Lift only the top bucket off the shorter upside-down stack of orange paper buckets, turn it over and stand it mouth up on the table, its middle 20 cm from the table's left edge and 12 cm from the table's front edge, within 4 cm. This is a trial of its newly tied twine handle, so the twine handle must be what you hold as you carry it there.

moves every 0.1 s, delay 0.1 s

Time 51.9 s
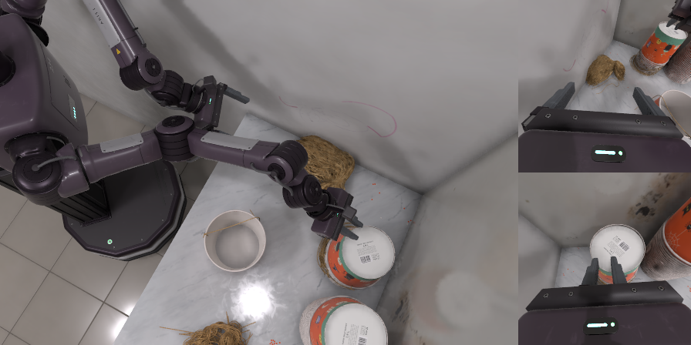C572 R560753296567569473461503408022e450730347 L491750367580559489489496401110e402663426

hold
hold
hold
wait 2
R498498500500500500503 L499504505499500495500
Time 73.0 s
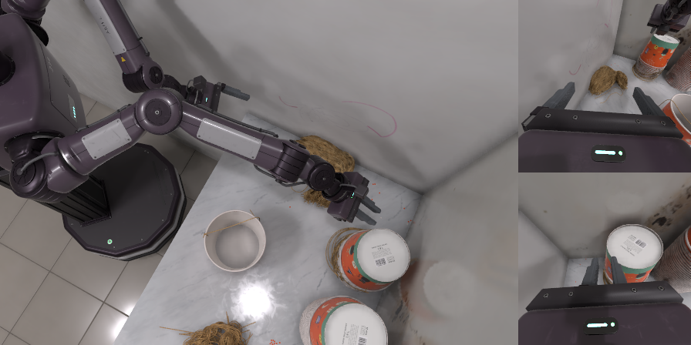C572 R577753302576557467458503409022e451700345 L491756372590541487487497401110e404666423

R517500486500499495500
R508499493500499497500
R500498499500500498500
hold
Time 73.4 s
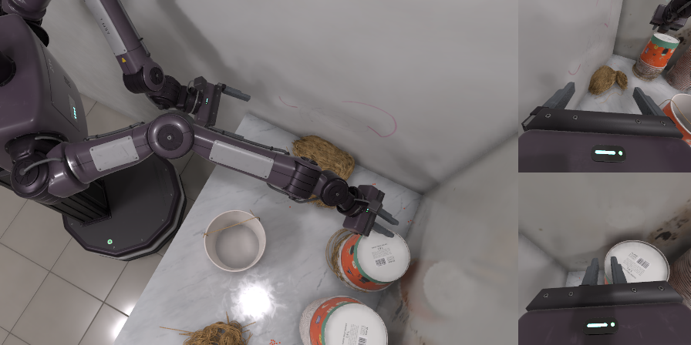C572 R583754298578553468459505409022e454703339 L491756372590541487487497401110e404666423

hold
hold
hold
R499499500
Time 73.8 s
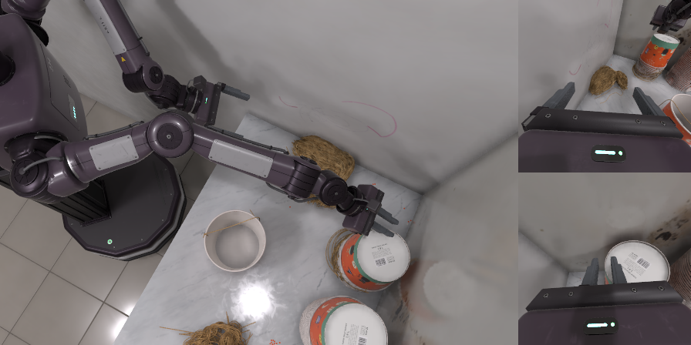C572 R582754298579553468459505409022e454704339 L491756372590541487487497401110e404666423

hold
R498499501
hold
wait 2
R501505499500501500500
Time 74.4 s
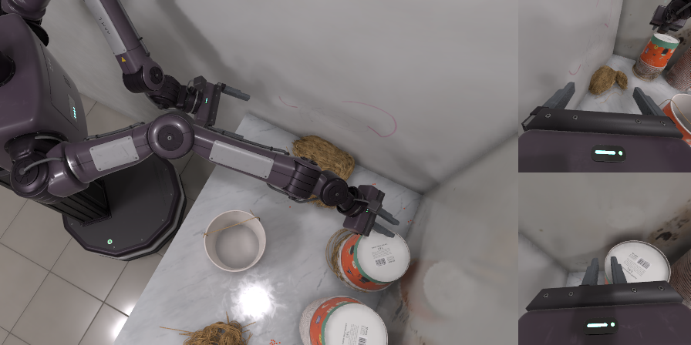C572 R583754298579553468459505409022e454704339 L491756372590541487487497401110e404666423

R504510498
R504511498500501500500
R502508500
R499504500
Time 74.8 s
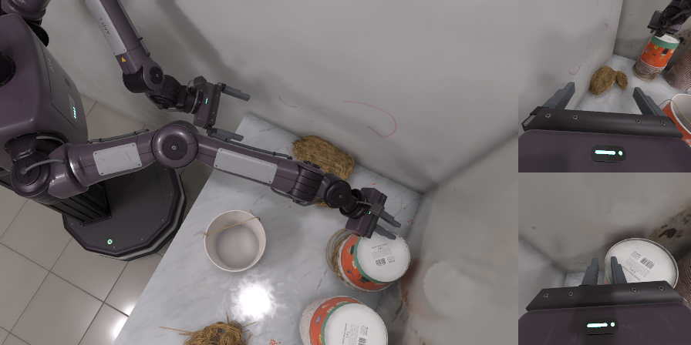C572 R585759297578553466458505410022e456709334 L491756372590541487487497401110e404666423

R498501501
hold
hold
R497499500500500500478
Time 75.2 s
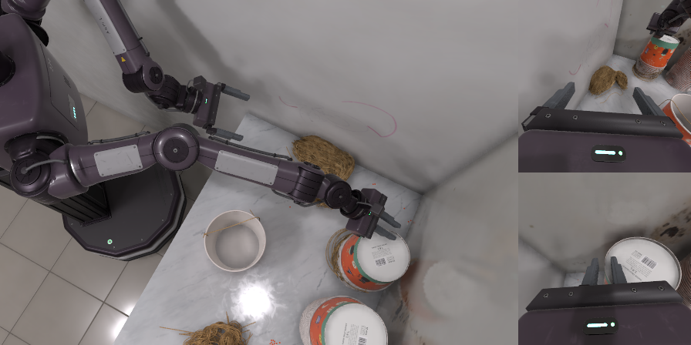C572 R585760297578553466458505410022e456709334 L491756372590541487487497401110e404666423

hold
hold
hold
hold
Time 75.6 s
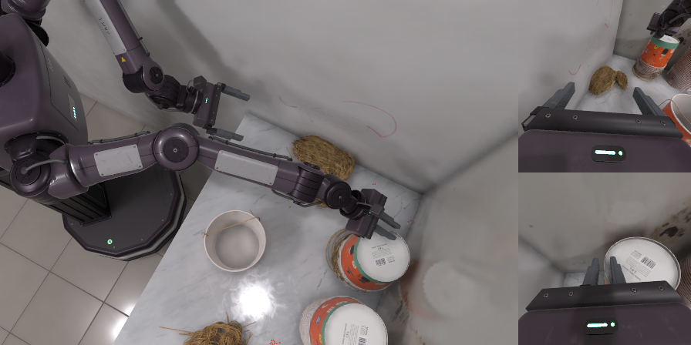C572 R585760297578553466458505410005e456709334 L491756372590541487487497401110e404666423

R498498501
hold
hold
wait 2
R497497502
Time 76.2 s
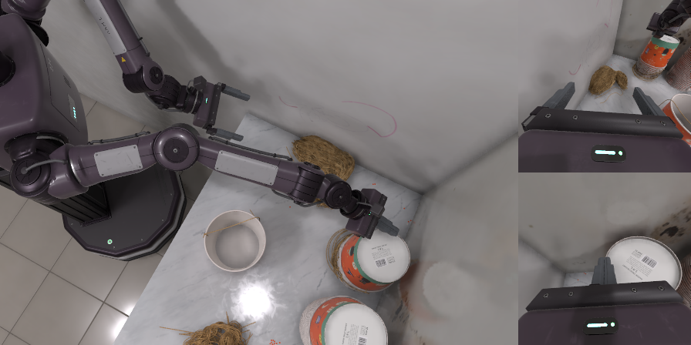C572 R585760297578553466457505410000e456709334 L491756372590541487487497401110e404666423

hold
hold
hold
R497497501500498500500
R496496501500497500500
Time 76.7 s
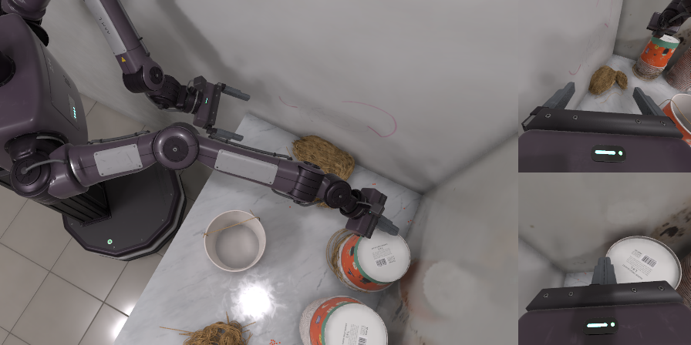C572 R585759297578553467459505409000e456708335 L491756372590541487487497401110e404666423

R495495502499496499500
R495495503499495499500
R495495502500495500500
R496496501500495500500
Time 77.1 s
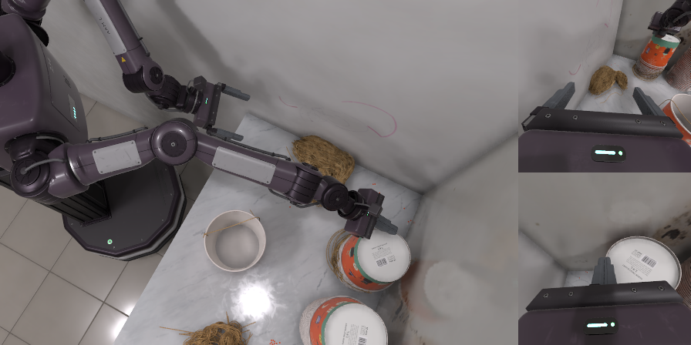C572 R584758298580552472464505407000e455706337 L491756373590541487487497401110e404666423

R497498501
hold
hold
hold
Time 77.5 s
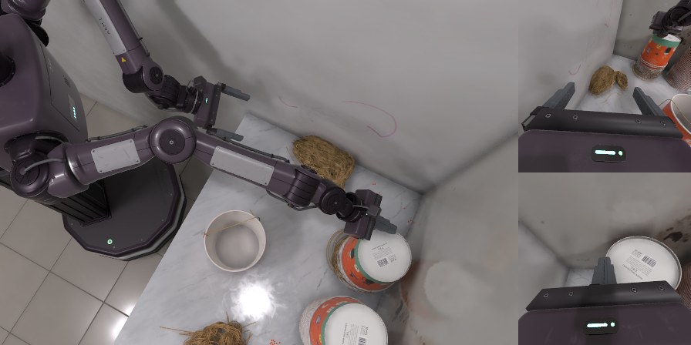C572 R584758298581553475467505406000e455706337 L491756372590541487487497401110e404666423

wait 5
R498500500500502500500
R499502500500503500500
R500503500500503500500
R499502500499501500500
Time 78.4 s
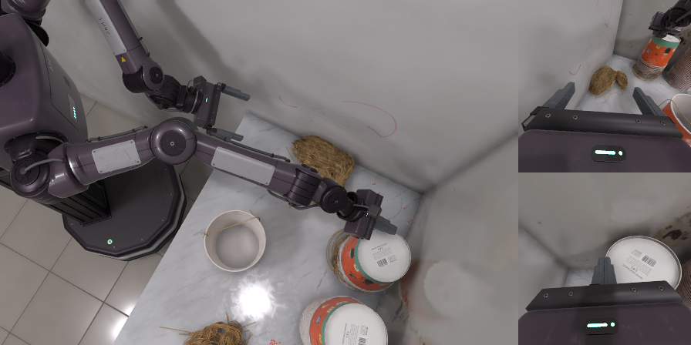C572 R584759298580553472464505407000e455707336 L491756372590541487487497401110e404666423

R496500502499496500500
R493498503500492500500
R492497503500490499500
R492498503500489499500
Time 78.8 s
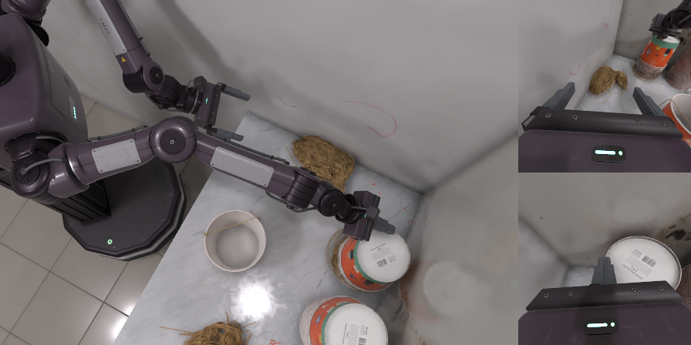C572 R583759299583552480473505404000e454705338 L491756372590541487487497401110e404666423

R495499502500493500500
hold
hold
hold
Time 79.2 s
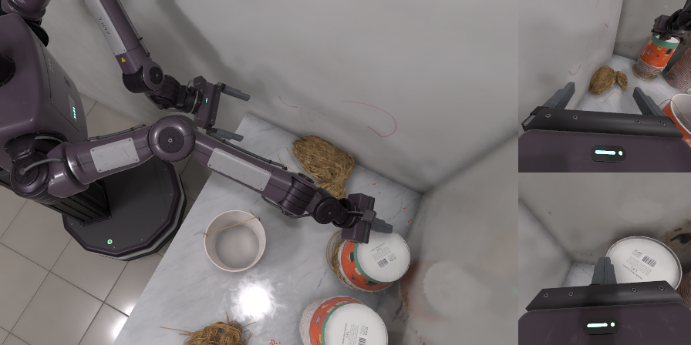C572 R582759299584553485479505402000e454705337 L491756372590541487487497401110e404666423

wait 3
R499499500
hold
hold
R497499501500497500500e501500494
R495498502500494500500e501497493
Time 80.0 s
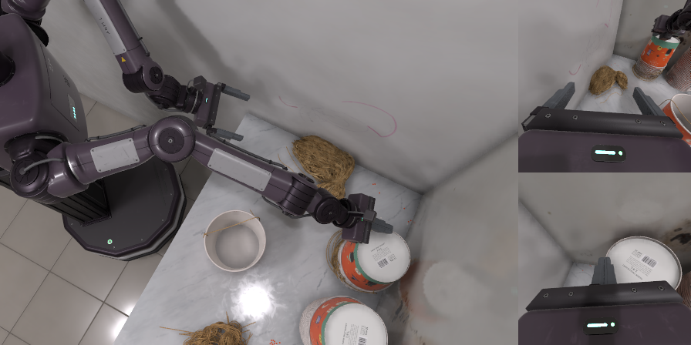C572 R582759299584553486481505402000e455704337 L491756373590541487487497401110e404666423

R494498502499492500500
R494498502499492500500
R495498502500495500500
hold
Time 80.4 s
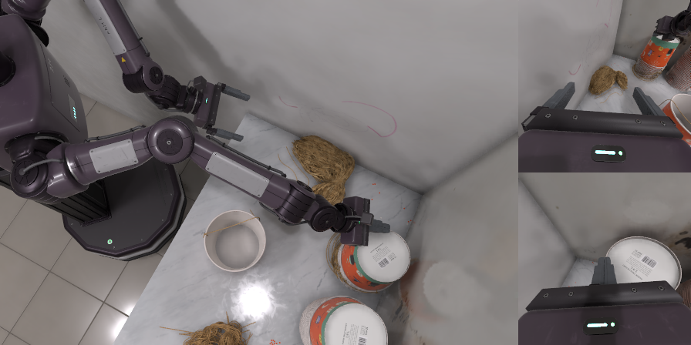C572 R580759299585553494491505401000e454703336 L491756372590541487487497401110e404666423

hold
hold
R494498501500491500500
R489497502500483500500
R491498499500488500500
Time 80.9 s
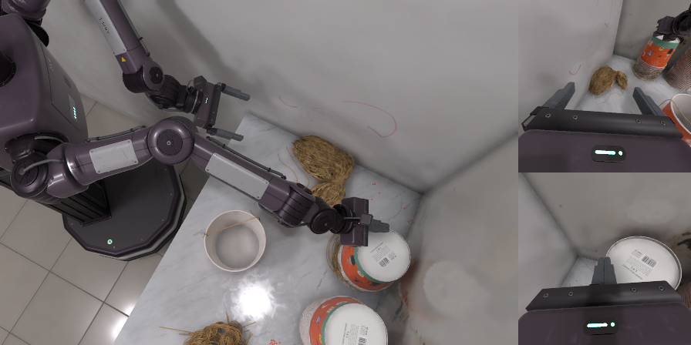C572 R578759300585553506503505400000e455702333 L491756373590541487487497401110e404666423

R496498500
hold
hold
hold
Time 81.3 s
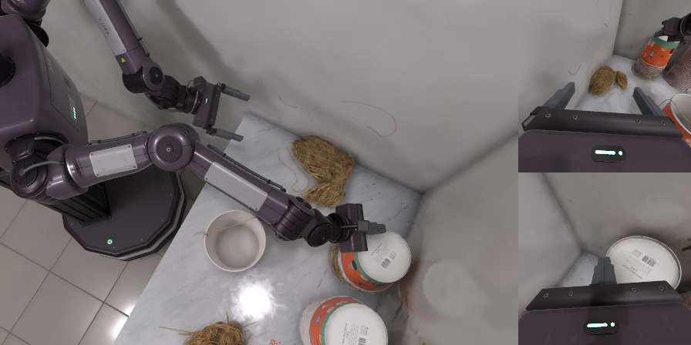C572 R577759299584553509507505400000e455702332 L491756372590541487487497401110e404666423

hold
R497498501500498500500
R496496501500496500500
R496495500499496499500
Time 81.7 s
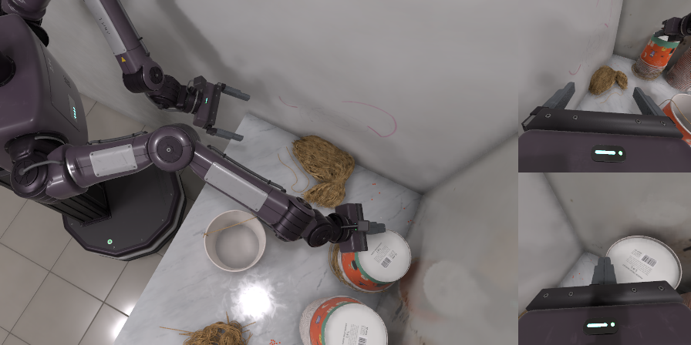C572 R577759300584553511510505401000e455702331 L491756372590541487487497401110e404666423

R495495500499496499500
R496497501500497500500
hold
hold
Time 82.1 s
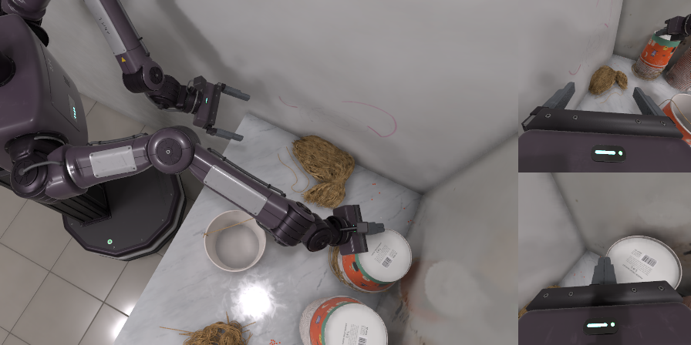C572 R576758300584553514514505401000e456702330 L491756372590541487487497401110e404666423

hold
R497500502500501500500
R496501503500503500500
R496500505500505500500
R495499507500508500500
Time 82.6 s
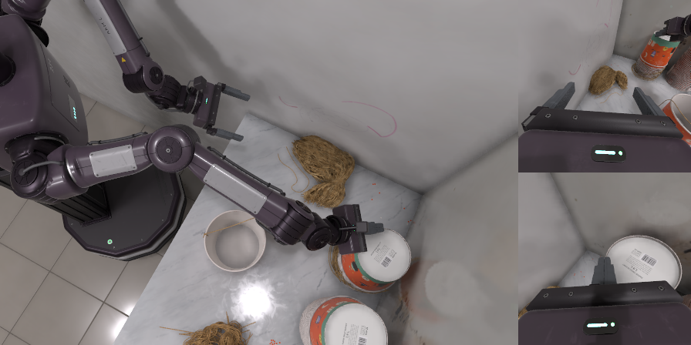C572 R576758300584553512511505401000e455701333 L491756372590541487487497401110e404666423

R495499508500510500500
R495499508499511500500
R496498506499510500500
R496498506500509500500
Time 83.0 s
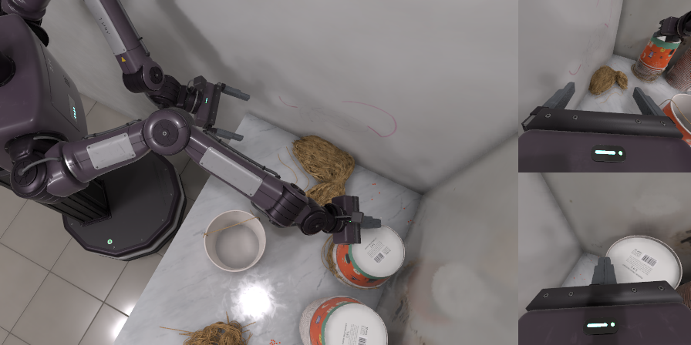C572 R574758303585553498494505400000e452700342 L491756373590541487487497401110e404666423

hold
hold
R498499500
hold
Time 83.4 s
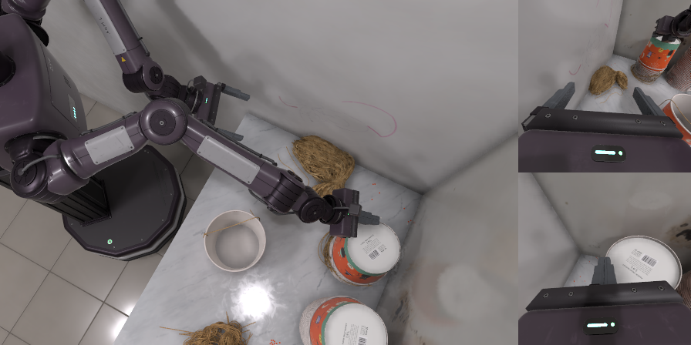C572 R574758304585553494490505401000e451699344 L491756372590541487487497401110e404666423

hold
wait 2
R498499502500504500500
R497499503500507500500
R496498505499509500500
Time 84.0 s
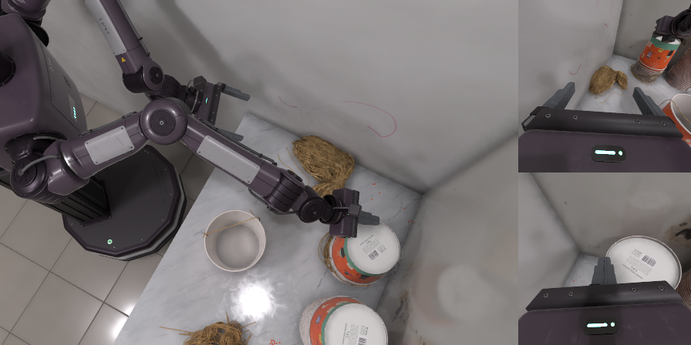C572 R574759304584553491486505401000e450699346 L491756372590541487487497401110e404666423

R496497505499511500500
R497498505500511500500
R497499503500510500500
R497499503500508500500
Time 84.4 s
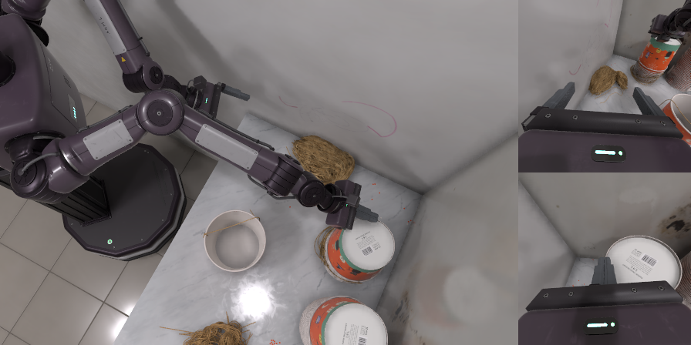C572 R573758306582553477470505405000e448700351 L491756373590541487487497401110e404666423

R498499503500505500500
hold
hold
hold
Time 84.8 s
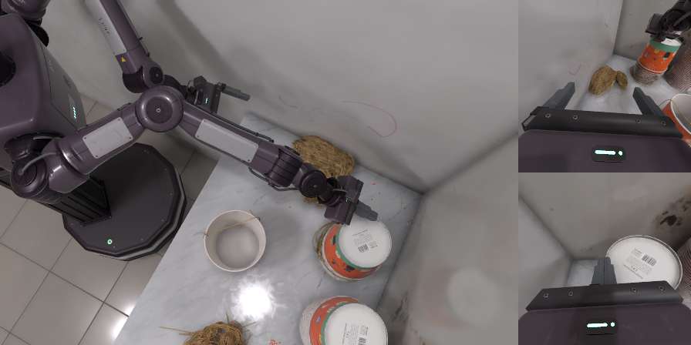C572 R573758306580553472464505407000e448700352 L491756372590541487487497401110e404666423

hold
R497498499
R496497498500498500500
R494497500500493500500
R492497502500488500500
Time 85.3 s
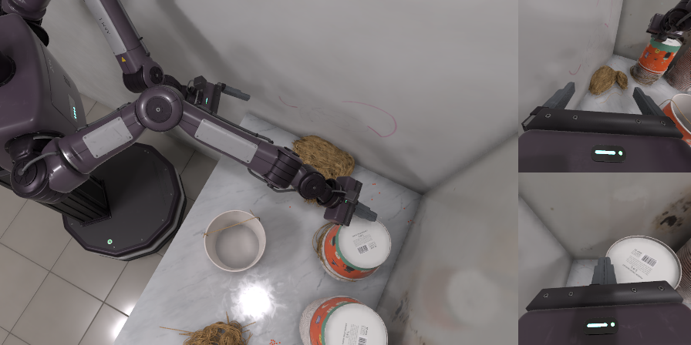C572 R572758306581553476469505405000e447699352 L491756373590541487487497401110e404666423

R490498502500484500500
R489498502500483500500
R489498501500482500500e506496486
R489499501500482500500e507498483
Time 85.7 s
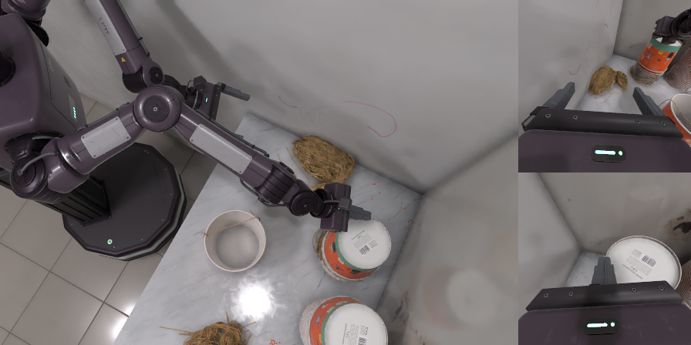C572 R568758307585553498494505400000e448697349 L491756372590541487487497401110e404666423

R489499500500482500500e508502481
R488499500500482500500e510504478
R488499500500482500500
R489499499500482500500
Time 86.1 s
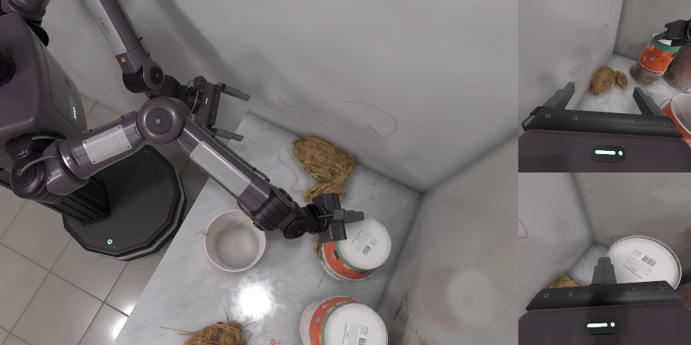C572 R563758307582553521522505402000e452697341 L491756372590541487487497401110e404666423

R489499498500482500500
R489499497499482501500
R490499497499482501500
R490498497500483500500
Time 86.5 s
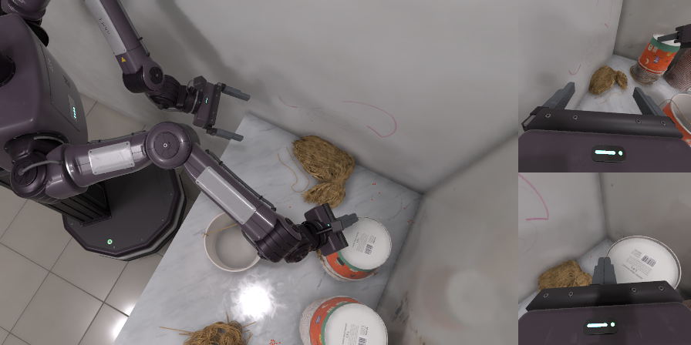C572 R559758305573553542547505412000e456701327 L491756372590541487487497401110e404666423

R491499496500486500500
R492499497500489500500
R493499498500492500500
R495499499500494500500
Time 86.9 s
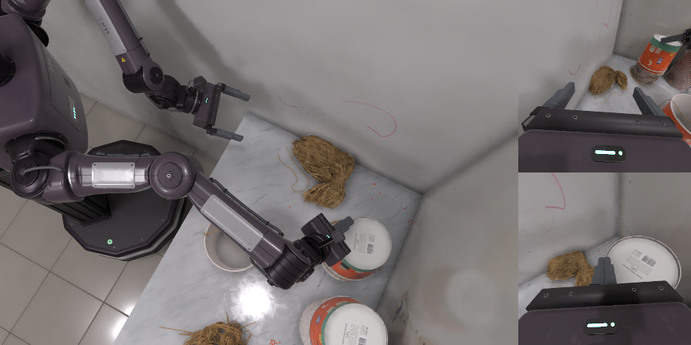C572 R556758304565553555562505422000e457705315 L491756372590541487487497401110e404666423

hold
hold
hold
hold
hold
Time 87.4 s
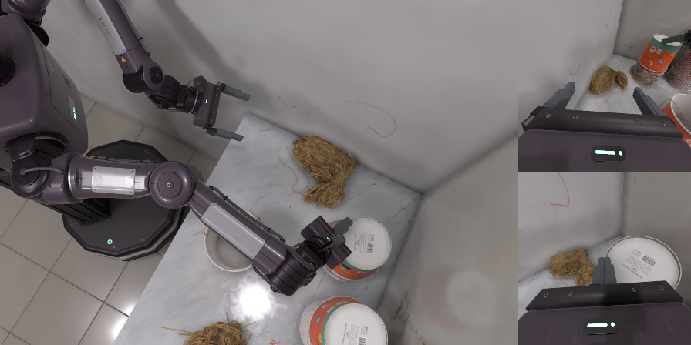C572 R556758304563553556564505423000e457706312 L491756372590541487487497401110e404666423

hold
R498500501
R498502501
R498503501
R498503501500500500520
hold
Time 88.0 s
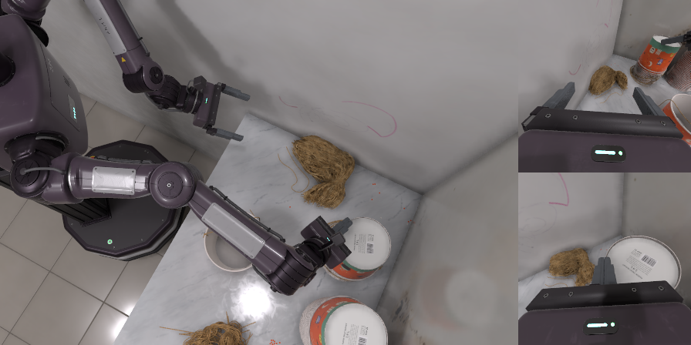C572 R556759304563553556564505423000e457706312 L491756372590541487487497401110e404666423

hold
hold
hold
R498499501
